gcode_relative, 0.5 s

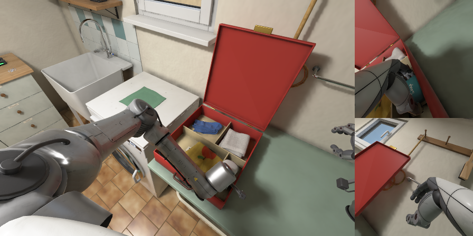R 680 -319 296, 75 15 -64, 63 13 77, 39, tips 14 23 134, 25 78 135, 6 79 135, -11 79 131. L 510 -31 31, 0 0 -100, -98 22 0, 75, tips 11 -7 134, 25 -97 135, 7 -98 135, -11 -98 131. Base. Head 26 46. Camera 128 33 762, 62 30 -72, 44 -90 0

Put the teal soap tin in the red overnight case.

T1 G91 G1 X0.0 Y0.0 Z0.0 A0.0 B0.0 C0.0 S39.5
T2 G91 G1 X-0.1 Y-0.4 Z-0.2 A0.0 B0.0 C0.0 S83.6
T2 M100 (thumb) -0.4 24.2 0.9
T2 M100 (index) 1.1 -15.5 -0.3
T2 M100 (middle) 0.2 -8.7 -0.4
T2 M100 (ring) -0.3 -8.0 -0.1
